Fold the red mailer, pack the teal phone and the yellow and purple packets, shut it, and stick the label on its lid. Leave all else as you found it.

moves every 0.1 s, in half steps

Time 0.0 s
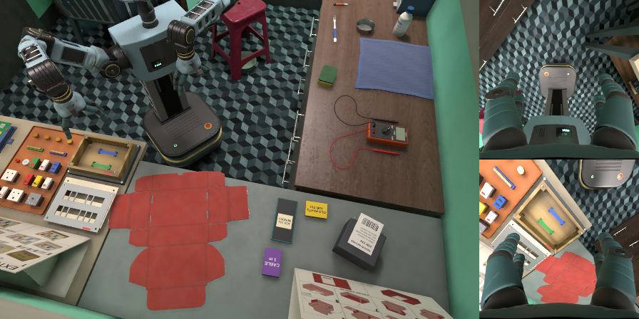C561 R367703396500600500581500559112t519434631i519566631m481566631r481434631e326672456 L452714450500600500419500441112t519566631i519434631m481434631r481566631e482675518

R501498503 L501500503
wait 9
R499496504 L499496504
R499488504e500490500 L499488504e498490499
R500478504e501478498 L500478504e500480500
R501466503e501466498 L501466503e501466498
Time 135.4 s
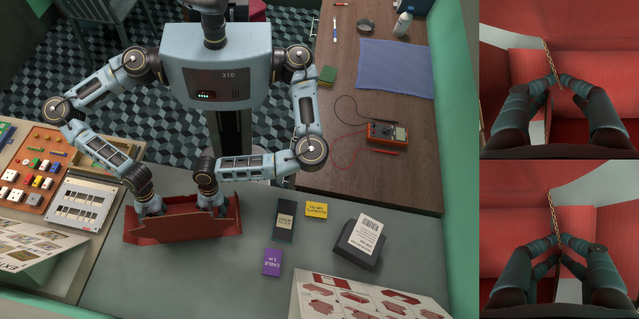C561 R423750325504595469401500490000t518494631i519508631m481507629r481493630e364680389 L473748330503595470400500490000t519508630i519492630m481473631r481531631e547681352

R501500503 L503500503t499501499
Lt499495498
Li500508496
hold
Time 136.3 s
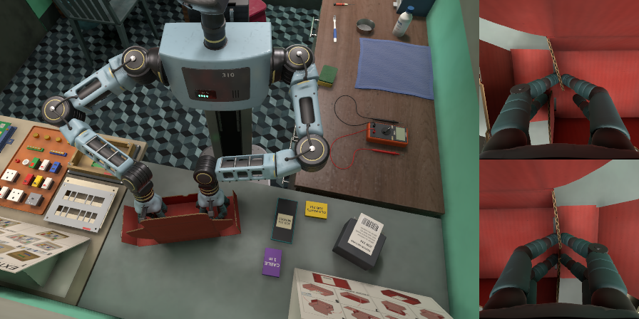C561 R424749325504595469401500490000t518494631i519508631m481507629r481493630e364680389 L474748330503595469400500490000t518510630i519493630m481473631r481531631e547681352

R501504503 L502432501t500503500i500497500m500496500r500504500
L508406501500498504500t500505500i500495500m500494500r500506500
L521400501501496513500t500522500i500473500m500484500r500516500
L555412501504490534500t500533501i500463501m500474500r500526500
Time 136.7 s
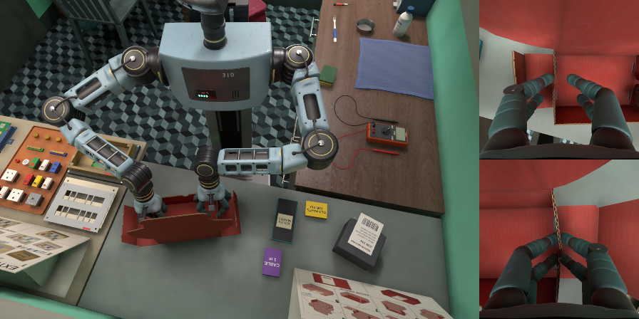C561 R424750325504595469401500490000t518494631i519508631m481507629r481493630e364680389 L476733330499595470401495489030t518525631i519478631m481463632r481541631e551675351

L589428501509482557500t501533501i500464501m500474500r500526500
L617440501510476574500t501520500i500477500m500485500r500515500
L629450504510474583500m500498499r500503499
L628466506510476583500m500504499r500495499
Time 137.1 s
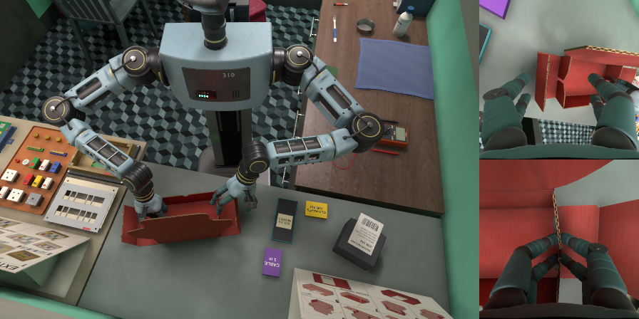C561 R424750325504595469401500490000t518494630i519508631m481507630r481493630e364680389 L491724330468591472410462478084t519550631i519450632m481445632r481560631e582676365

L618486506507476577500t500501500r500492500
L584526504505482555500r500494500
L549558501503488531500
L519558501
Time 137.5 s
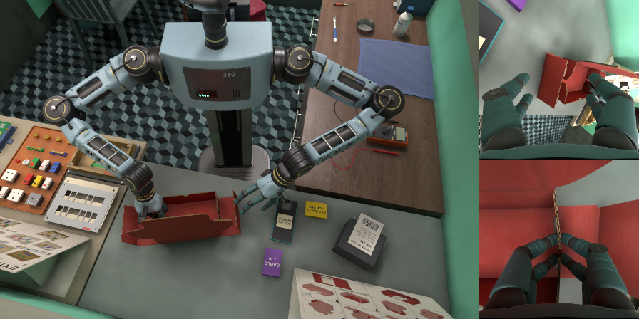C561 R424749325503595469401500490000t518494631i519508631m481507630r481493630e364680389 L506727331441575470433434467087t519551631i519449631m481449631r481552631e601676389

hold
hold
hold
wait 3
L498500499
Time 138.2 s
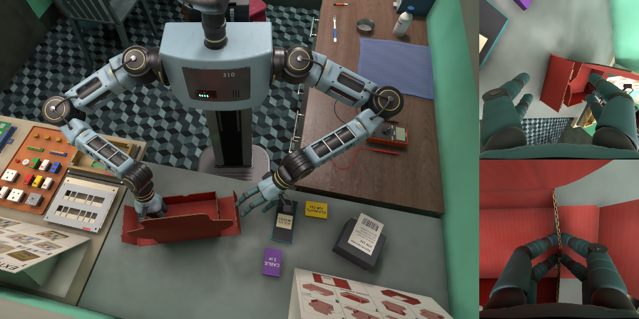C561 R424750325503595469401500490000t518494631i519508631m481507630r481493630e364680389 L506730331440575470433434466087t519551631i519449631m481449631r481552631e602678390

hold
hold
hold
R499508502 L498530499495500509500
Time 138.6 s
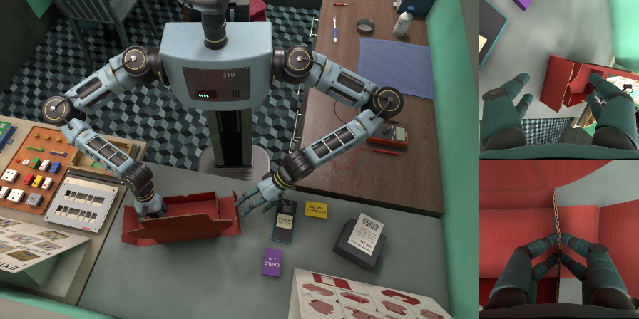C561 R424750325503595469401500490000t518494631i519508631m481507630r481493630e364680389 L506730330440575470433433466087t519551631i519449631m481449631r481552631e601678390

R499510502 L493560497491502518500e500516506
L481578499490502522500
R501510503 L468572499490500522500
L451552499492500516500
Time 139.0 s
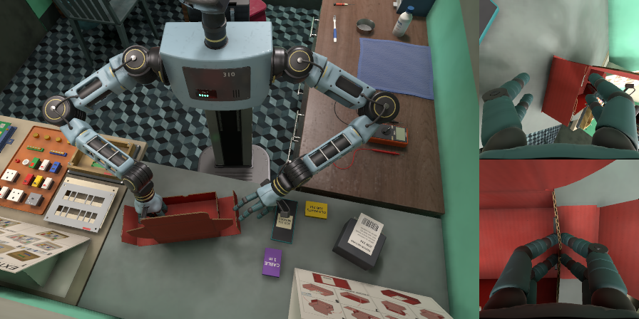C561 R424750325503595469401500490000t518494630i519508631m481507630r481493630e364680389 L504741330433567467440425470087t519551631i519449631m481449631r481552631e600682390

L439532498493500512500
L443514498
L454506498
L468500499
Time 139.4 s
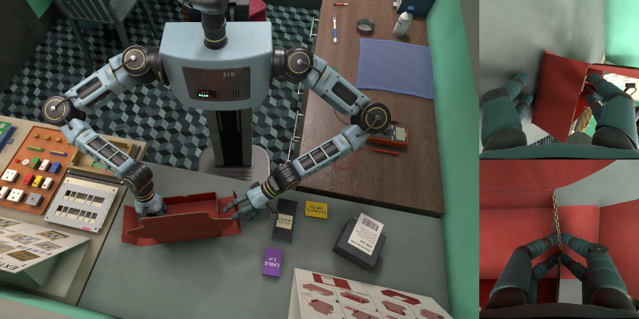C561 R424750325503595469401500490000t518494630i519508631m481507630r481493630e364680389 L494745329429562466445421473087t519551631i519449631m481449631r481552631e596688386

L477500500
L485498499
L490494498
L492484499
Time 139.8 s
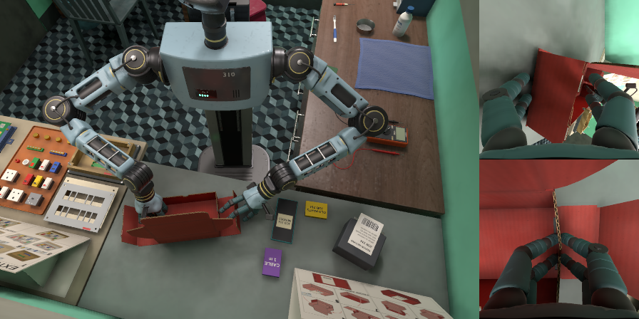C561 R424750325503595469401500490000t518494630i519508631m481507630r481493630e364681389 L492744329429562466444422473087t519551631i519449631m481447630r481552631e594690384

L489474500
L487464500
L483460500m500503501
L475454499
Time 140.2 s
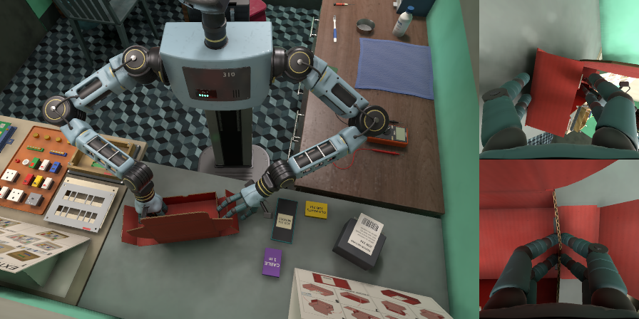C561 R424750325503595469401500490000t518494630i519508631m481507630r481493630e364681389 L490739329430562466444422473087t519551631i519449631m481446630r481552631e594689383

L467452498m500504502
L458452497m500505502
L458456497e479498471
L487460500m500506501
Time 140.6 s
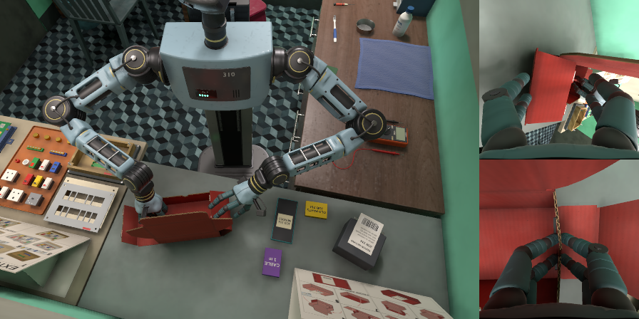C561 R424750325503595469401500490000t518494630i519508631m481507630r481493630e364680389 L484732328430562466444422473087t519551631i519449631m481446631r481552631e591689379

L526466504m500506501
L567482508499500504500m500506500
L594500512m500504500
L608518513498500506500m500500499
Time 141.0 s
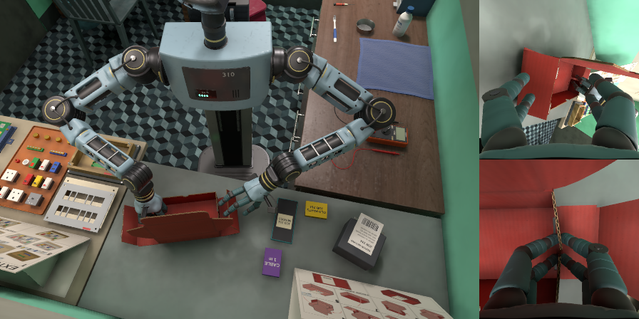C561 R424750325503595469401500490000t518494630i519508631m481507630r481493630e364680389 L495728329429561465445421473087t519551631i519449631m481452632r481552631e597683385

L608532513496500505500m500497500
L589552514495500507500
L561568514495500509500m500497500
L534556511
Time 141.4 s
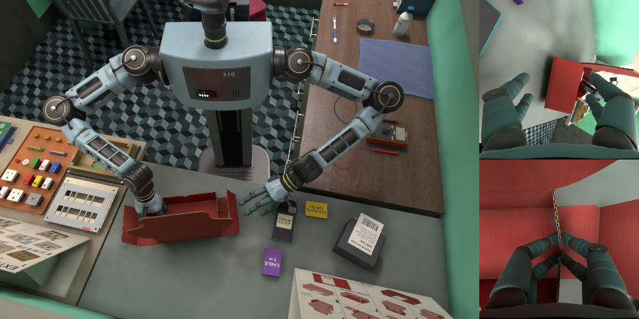C561 R424750325503595469401500490000t518494630i519508631m481507630r481493630e364680389 L509737332426557464449418475087t519551631i519449631m481449632r481552631e604679397

hold
hold
hold
hold
Lt500492500i500508500m500507500r500492500
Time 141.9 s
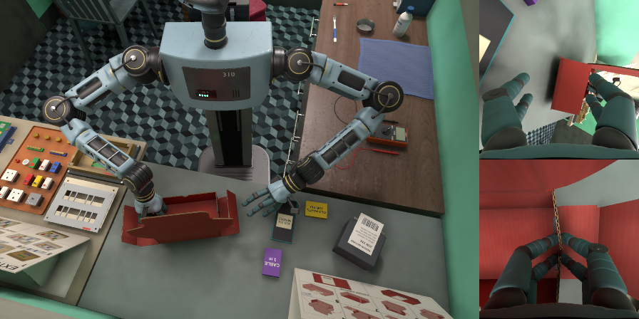C561 R424750325503595469401500490000t518494630i519508631m481507630r481493630e364680389 L510740332426556464450417476086t519551631i519449631m481449632r481552631e604679398

Lt500481500i500518501m500516501r500483501
Lr500484501
Li500518499m500513499r500487499
Li500518498r500493499
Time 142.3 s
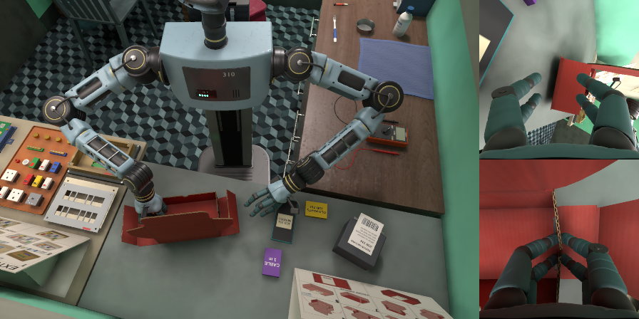C561 R424750325503595469401500490000t518494630i519508631m481507630r481493630e364680389 L510740332426556464450417476048t519533631i519469632m481465632r481535631e604679398

Li500518497
Li500517496
Li500517495
Li500516493
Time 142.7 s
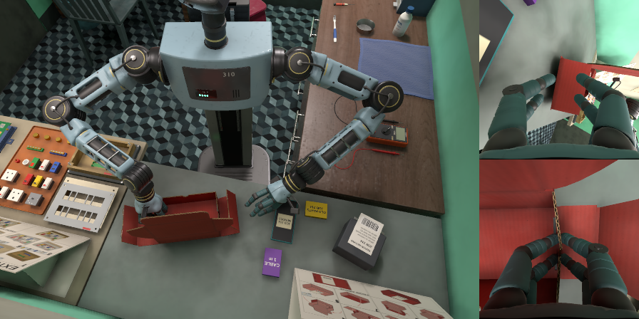C561 R424750325503595469401500490000t518494630i519508631m481507630r481493630e364680389 L510740332426556464450417476030t519532631i519487628m481467631r481533631e604679398

Li500516492
Li500515491
Li500514490
Li500513490
